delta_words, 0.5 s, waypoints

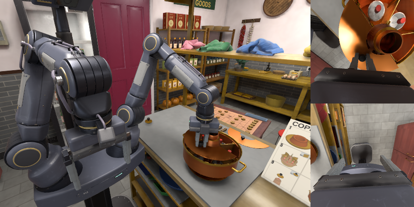R -123 286 269, 0 100 0, -79 0 -61, 110. L 195 422 536, 0 100 0, 99 0 -16, 21. Base. Camera 1458, 0 40 92, 100 1 0

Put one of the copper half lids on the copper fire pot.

R right 0 tipaway 0 L down 7 away 1 tipaway 0 close 12 B500500500
